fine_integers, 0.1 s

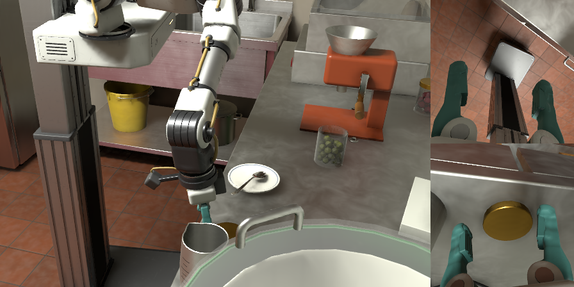R 336 -514 978, 16 4 -99, -26 97 0, 72. L 329 270 1224, 14 2 -99, 17 -99 0, 72. Camera 411 -1220 1533, -8 87 -48, 99 10 3
33605,-51428,97820,-3850,29491,323,7200,32926,26952,122363,-31097,-2671,-2211,7200

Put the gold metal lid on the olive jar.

34216,-51220,96917,-3850,29491,328,7200,32947,26947,122358,-31106,-2671,-2207,7200
